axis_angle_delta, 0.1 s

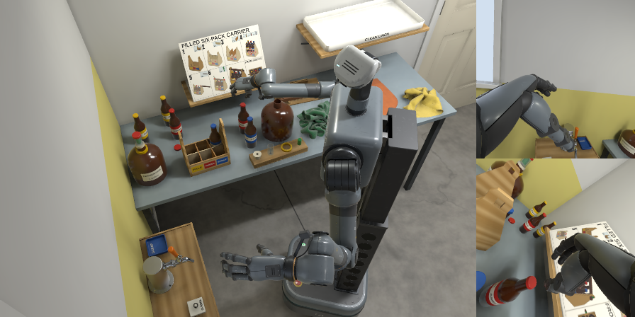R 562 -445 274, 22 -31 -92, 97 5 22, 42, tips 17 17 123, 26 76 124, 6 76 124, -13 40 67. L 312 513 554, 70 -46 -55, -69 -64 -34, 96, tips 17 13 122, 29 -106 123, 6 -107 125, -18 -107 121. Base. Camera 153 973 1565, 19 -61 -77, -97 -24 -6

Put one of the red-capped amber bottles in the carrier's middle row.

right position: -0.7 -1.2 -3.1; rotation: 0.02 -0.13 0.99 3.1; gripper: 4.2; thumb: 0.0 0.0 0.0; ring: 0.0 0.0 -0.1
left position: 0.1 0.0 0.0
